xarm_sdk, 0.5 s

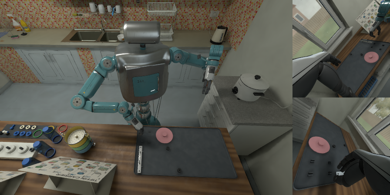R 374 -126 126, 1 0 -100, 83 56 0, 22, tips 16 28 124, 22 65 126, 4 65 125. L 320 340 401, 0 0 -100, -88 48 0, 96, tips 15 12 123, 21 -106 124, 4 -106 125. Base. Camera 834 -185 991, -65 17 -74, 26 97 0
right.set_servo_cartesian([374.4, -126.2, 125.8, 179.7, 0.3, 124.2])
right.set_gripper_position(196)
right.move_thumb(15.6, 28.0, 124.3)
right.move_index(21.5, 64.9, 125.6)
right.move_middle(4.0, 65.4, 125.4)
left.set_servo_cartesian([319.5, 340.2, 401.5, 179.8, 0.1, -118.5])
left.set_gripper_position(850)
left.move_thumb(15.2, 12.0, 123.1)
left.move_index(21.2, -105.7, 124.2)
left.move_middle(4.1, -106.2, 125.3)
base.move(0.0, 0.0, 0.0)

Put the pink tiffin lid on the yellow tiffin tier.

right.set_servo_cartesian([391.7, -11.1, 89.0, 179.4, 0.1, 129.0])
right.move_thumb(15.5, 27.8, 124.3)
right.move_index(21.5, 64.9, 125.7)
right.move_middle(4.0, 66.0, 125.5)
left.set_servo_cartesian([319.3, 340.2, 401.5, 179.9, 0.1, -118.6])
base.move(0.1, 0.1, 0.0)
